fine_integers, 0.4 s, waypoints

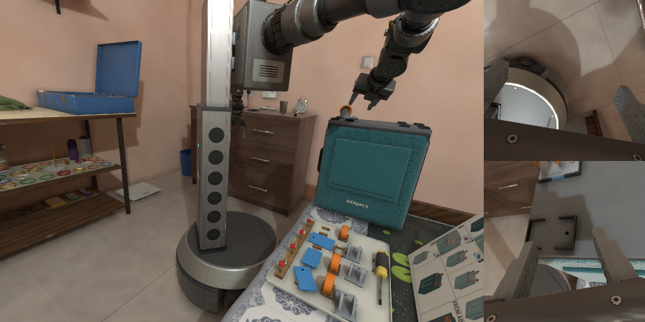R 389 -263 951, 33 73 -60, 82 -54 -20, 57. L 131 524 675, 0 0 -100, 100 4 0, 110. Base. Camera -270 -944 959, 29 91 -29, 96 -28 6
38880,-26335,95066,-21582,-10337,-9102,5685,13058,52397,67458,21708,22693,-79,11000,0,0,0

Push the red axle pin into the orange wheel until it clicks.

30715,-33899,84448,-18533,-11284,-9538,5666,13066,52502,67357,21706,22692,-95,11000,-6,-1,-2
